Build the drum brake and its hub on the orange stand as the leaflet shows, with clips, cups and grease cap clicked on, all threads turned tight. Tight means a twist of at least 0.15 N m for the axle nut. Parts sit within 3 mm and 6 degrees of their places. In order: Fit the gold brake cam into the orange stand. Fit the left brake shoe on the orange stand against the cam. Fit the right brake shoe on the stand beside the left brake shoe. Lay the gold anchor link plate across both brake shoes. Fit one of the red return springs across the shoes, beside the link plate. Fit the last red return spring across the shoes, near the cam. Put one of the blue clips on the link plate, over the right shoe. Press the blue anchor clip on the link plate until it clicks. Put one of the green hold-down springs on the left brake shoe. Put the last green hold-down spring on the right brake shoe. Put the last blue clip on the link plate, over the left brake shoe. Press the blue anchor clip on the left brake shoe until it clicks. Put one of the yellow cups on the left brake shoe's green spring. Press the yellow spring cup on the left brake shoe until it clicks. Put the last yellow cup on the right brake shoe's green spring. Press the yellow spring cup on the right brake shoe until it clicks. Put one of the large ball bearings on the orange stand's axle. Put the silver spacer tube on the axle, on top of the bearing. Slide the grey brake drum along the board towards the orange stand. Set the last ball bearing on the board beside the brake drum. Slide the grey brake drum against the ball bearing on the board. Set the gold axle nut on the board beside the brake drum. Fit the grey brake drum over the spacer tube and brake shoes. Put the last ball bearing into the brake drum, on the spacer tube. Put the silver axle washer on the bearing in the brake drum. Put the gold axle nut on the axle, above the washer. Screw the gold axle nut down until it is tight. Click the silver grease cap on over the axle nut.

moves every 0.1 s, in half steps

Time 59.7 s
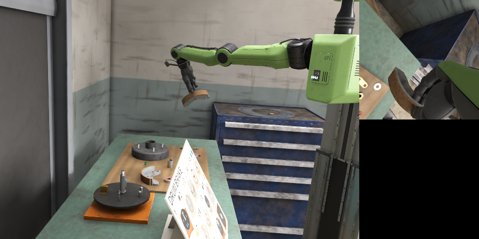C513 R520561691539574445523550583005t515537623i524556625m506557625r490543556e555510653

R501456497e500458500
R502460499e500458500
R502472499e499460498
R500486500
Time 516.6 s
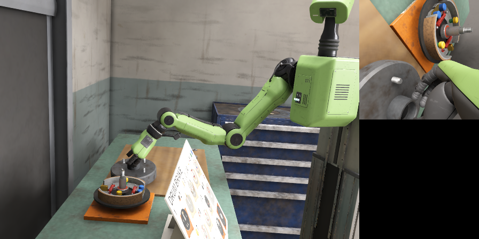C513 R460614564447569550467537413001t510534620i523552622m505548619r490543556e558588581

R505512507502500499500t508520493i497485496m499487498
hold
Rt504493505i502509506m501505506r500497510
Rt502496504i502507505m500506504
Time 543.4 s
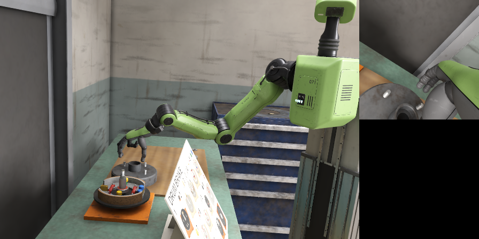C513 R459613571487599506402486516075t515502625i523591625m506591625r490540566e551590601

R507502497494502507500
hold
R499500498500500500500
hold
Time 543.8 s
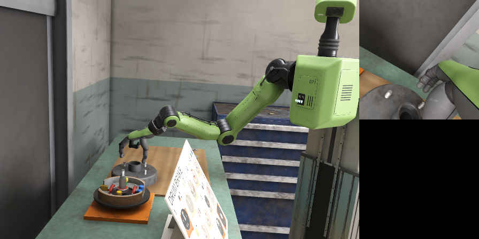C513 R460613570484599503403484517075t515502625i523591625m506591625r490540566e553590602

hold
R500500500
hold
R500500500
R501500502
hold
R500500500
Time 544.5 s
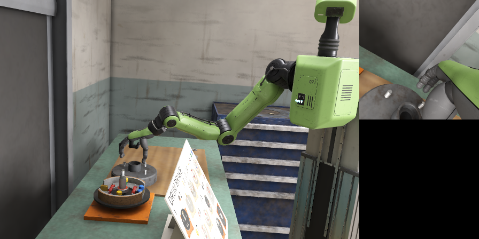C513 R460613570484599503403484517075t515502625i523591625m506591625r490540566e553590602

hold
hold
R500516500500498500500
R502530499500496500500
R502532499500496500500
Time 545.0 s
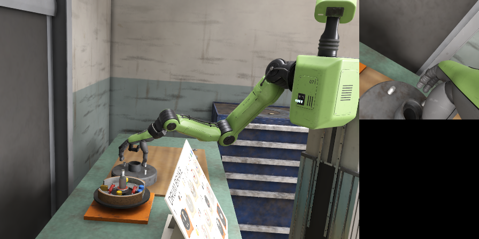C513 R460617570484599503403484516075t515502625i523591625m506591625r490540566e554591602

R500524500
R500518500500498500500
R499514498
R500508500500498500500
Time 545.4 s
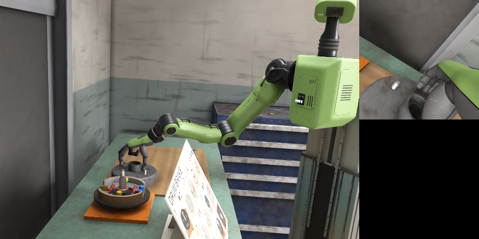C513 R460621570484599503402484514075t515502625i523591625m506591625r490540566e555592602

hold
hold
Rt500503500i500495500m500496500
Rt500504500m500495500
Ri500495500m500495500
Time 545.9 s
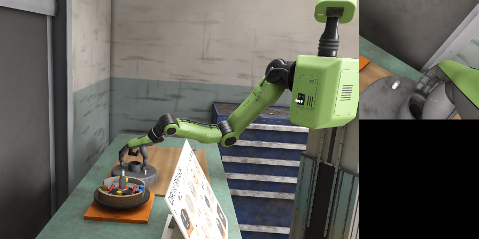C513 R460621570484599503402484514069t515504625i523587625m506588625r490540566e555592602

Rt500504500i500495500m500495500
Rt500504500i500495500m500495500
Rt500500499i500495500m500495500
Rt500499500i500495500m500495500
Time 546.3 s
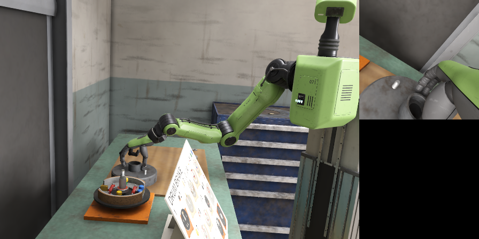C513 R460622570484599503402484514061t515506624i523581625m506582625r490540566e555592602

Ri500495500m500495500
Rt500499500i500495500m500495500
Ri500495500m500495500
Ri500495500m500495500
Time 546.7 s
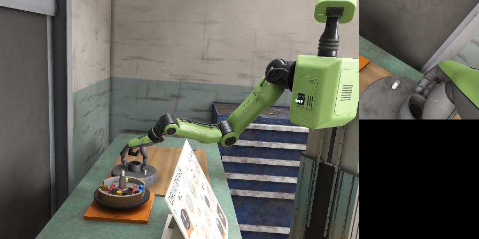C513 R460621570484599503402484514057t515505624i523576625m506576625r490540566e555592602

Ri500495500m500495500
Ri500495500m500495500
Ri500495500m500495500
Ri500495500m500495500
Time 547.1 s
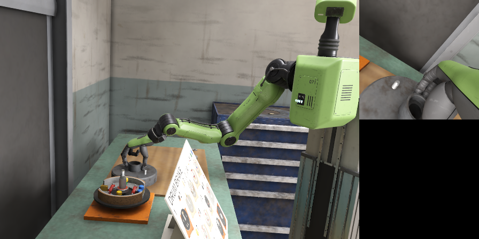C513 R460621570484599503402484514050t515504624i523568625m506569625r490540566e555592602

Ri500495500m500495500
Ri501500500m500495500
R502500499t500510500i500496499m500497499
Rt501525498i499490497m499491496r500500498
Rt502538493i497483494m499484492r500500497
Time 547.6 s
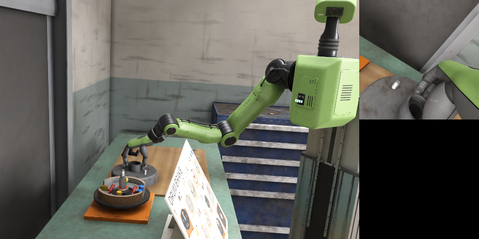C513 R460622570484599503402484514044t515507624i524566625m506566626r490540566e555592602

Rt503541491i497481493m499482491r500500497
Rt502532495i498485495m500485493r500500497
Rt502527497i498486496m500487495r500500497
Rr500500497
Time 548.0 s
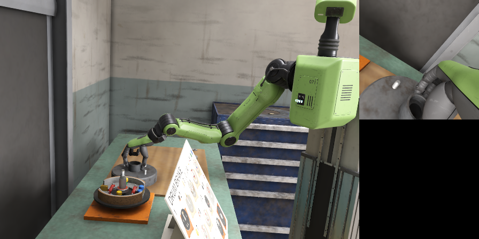C513 R460622570485599503402484514042t514509624i524566625m506566625r490541562e555592602

Rr500500497
hold
Rt503530495m500486493r500501497
Rt503534494i498484495m500484493
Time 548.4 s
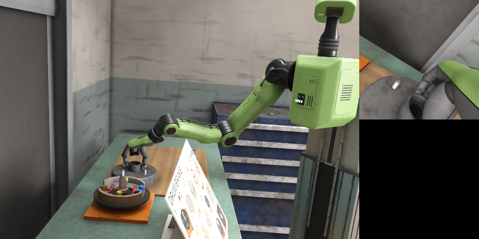C513 R460622570485599503402484514043t514508624i524566625m506566625r490541557e555592602

Rt503528496i498486495m500487494
Rt503531495i498485495m499485494r500501499
Rt503535493i497483494m499484493
Rt504539491i497481493m499482491r500501499
hold
hold
Rm500482492
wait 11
R500498500499500503500
hold
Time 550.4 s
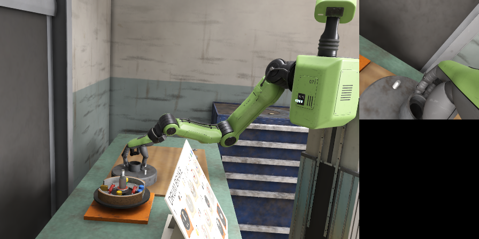C513 R460622570484599502402484513042t514509624i523566625m505566625r490543555e555592602

R501496502
R501494502501498504500
R500492500
R500490500
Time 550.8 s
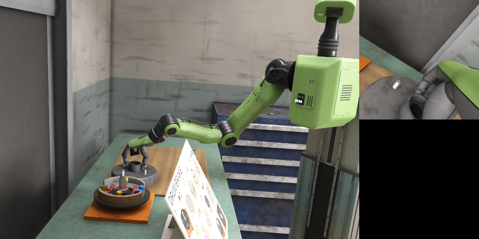C513 R460621570484599503402483513042t514509624i523566625m505566625r490543555e555592603

R500490500500500504500
R500488500500498504500
hold
R500486500500498504500
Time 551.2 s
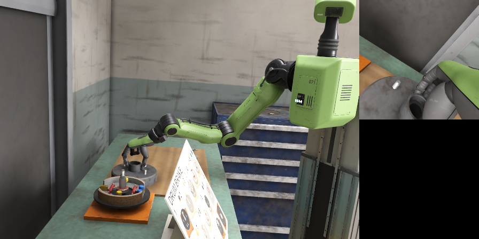C513 R460621570483599503402483512042t515509624i523566625m505566626r490543555e556592603

R500484500500498506500
R503484501500498506500
R504482500501496508500
R504482500501494508500
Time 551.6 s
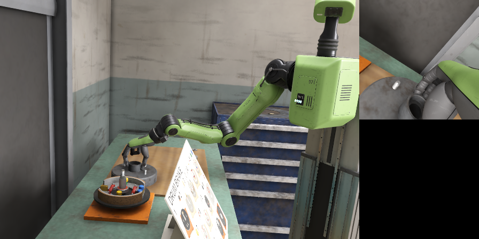C513 R460621570481598502402480510042t515509624i524566625m505566626r490543555e557592604

R504482500501494508500
R506482500499496509500
R506484500499496509500t501539491m500483492
R504486500500496506500
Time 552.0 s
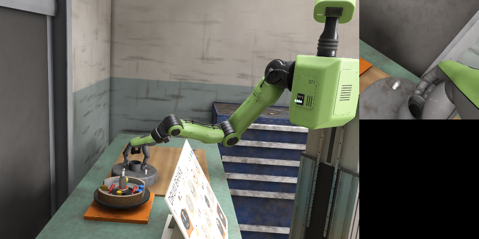C513 R460620570476597501403476506042t516509624i524566625m505565626r490543555e558593607

R504488500
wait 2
Rt499539491
R504486500
R506486500500498504500
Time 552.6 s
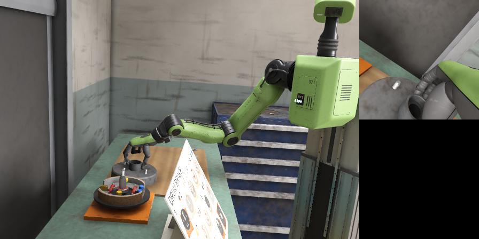C513 R461620570475597502403475506042t516509624i524566625m505565626r490543555e559593607

R506484500500496506500
R508484499501494508500
R508484499501494508500
R508486499501494508500
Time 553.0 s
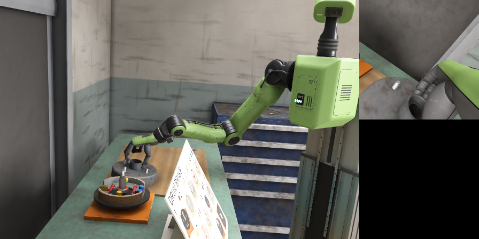C513 R461619570471596501404471502042t515509624i524566625m505566626r490543555e560593609

R508486499501494508500
R508486499501494508500
R508486499500496506500
R506488500500496504500
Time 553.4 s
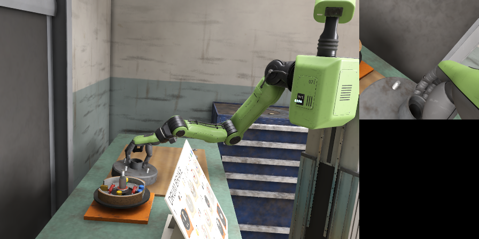C513 R462618570468595500405468499042t515509624i524566625m505566626r490543555e562593612

R506488498500498504500
Rt499539491
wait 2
R504488500
R504486500500498504500
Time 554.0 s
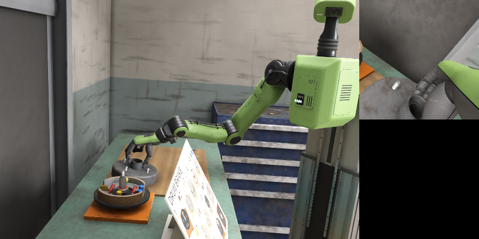C513 R462618570467594499406467498042t515509624i524566625m505566626r490543555e562593612

R507484502
R507484502500496506500
R507484502501494508500
R511474500501494508500
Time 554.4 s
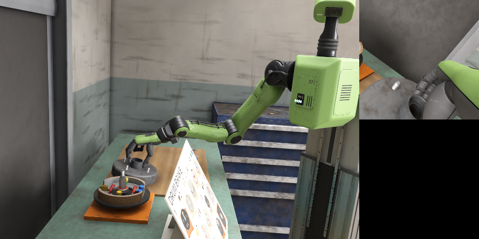C513 R462617570464593498407464496042t514509624i524566625m505566626r490543555e563592614

R511474500499494509500
R510480498499492509500
R511484500499490509500
R509484501499492509500
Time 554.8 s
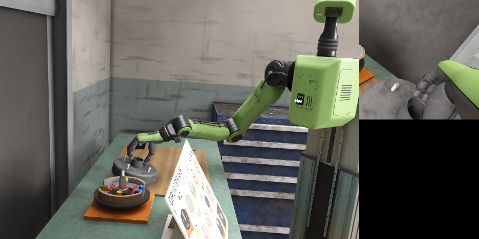C513 R463615570459591496409459491042t513509624i524566625m505566626r490543555e565591618

R508484503499492509500
R507484502498494507500
R506486500500496504500t503539491
hold
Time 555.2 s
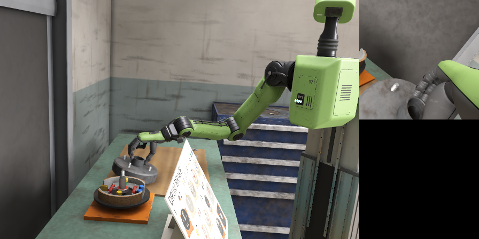C513 R464614570456590494411456488042t512509624i524566625m505566626r490543555e566590621

hold
R504488500499498503500
hold
Rt504539491
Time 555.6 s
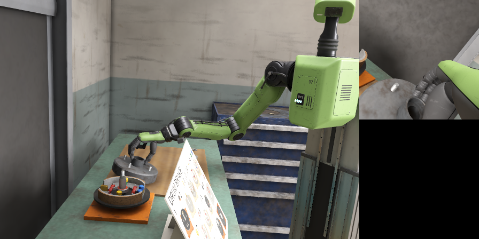C513 R464614570455589494412455488042t512509624i524566625m505566626r490543555e566590621

R504488500501500502500
hold
hold
R503488501500504500500t505539491
R500492500500508496500
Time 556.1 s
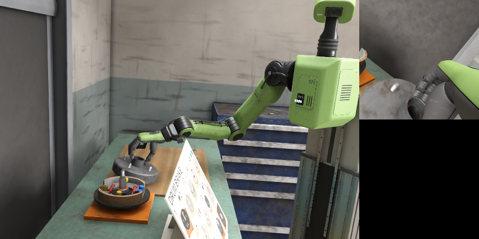C513 R464614570456590494411456488042t512509624i524566625m505566626r490543555e566591620

R495494498501510491500
R493496498502514488500
R493498498501514487500
R493498498500516485500t507539491
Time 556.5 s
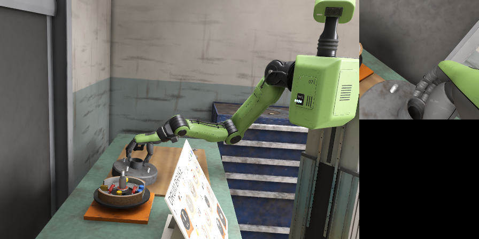C513 R462616570465594499406465497042t511509624i524566625m505566626r490543555e563592614

R493498498499514487500
R494498500499514487500
R496496501498512490500t508539492m500482491
R496494501500508494500
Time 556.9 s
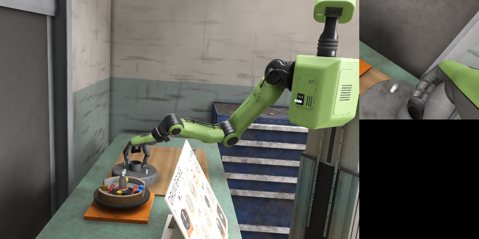C513 R460619570476597502403476507042t512509624i524566625m506566626r490543555e558593607

R498494501500506496500
R499494503499506496500
R499494503499506496500t508539491
R499496503
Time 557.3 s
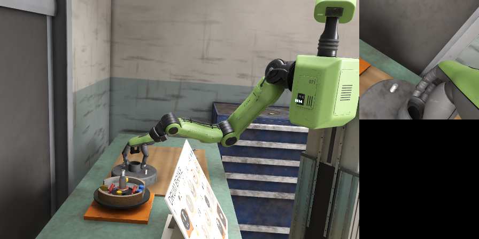C513 R460620570480598502403480510042t512508624i524565625m506566626r490543555e556592604

R501496504499502498500
R501496504500502500500t510539491
hold
hold
R501504504499502498500t505521498i498490497m500491496
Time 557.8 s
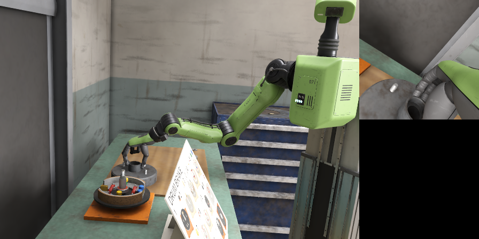C513 R460620570481598502402481511042t512508624i524565625m506566626r490543555e556592604

Rt499500500i500499500m500499500
R501502504t500499500i500501500m500501500
Rt501497500i500502500m500502500
Rt501497500i500503500m500503500
